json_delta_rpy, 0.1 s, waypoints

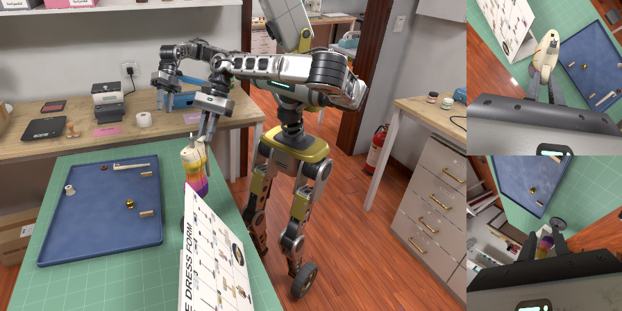R 396 -303 291, 52 39 -76, -83 1 -56, 32. L 461 -13 314, 50 9 -86, 18 -98 0, 17. Base. Camera 948 556 751, -60 -57 -56, -68 73 0

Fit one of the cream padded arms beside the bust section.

{"right": {"position": {"x": 0.9, "y": -0.5, "z": -0.8}, "rotation": {"roll": -0.5, "pitch": -0.1, "yaw": 0.6}}, "left": {"position": {"x": 0.6, "y": 0.5, "z": 0.6}, "rotation": {"roll": 0.0, "pitch": 0.6, "yaw": 0.0}, "grip": 0.28}}
